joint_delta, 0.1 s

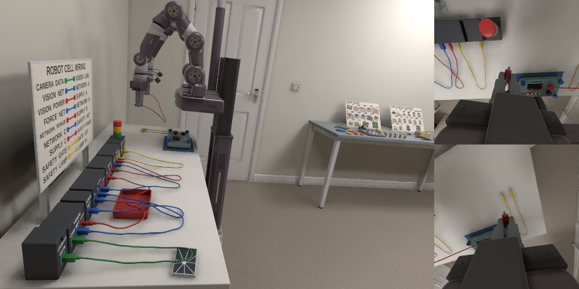R joints 9 -1 36 116 0 29 2, 336 -233 1062, 1 0 -100, -20 -98 0, 11. L joints -1 5 25 125 1 25 -12, 329 182 1059, 0 -1 -100, -22 -97 1, 11. Torso joints 811. Base. Camera 151 1630 1322, -16 -94 -29, -98 13 12

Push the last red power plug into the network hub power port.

R500496508495499501502489 L511503493506491501513489 B500500500
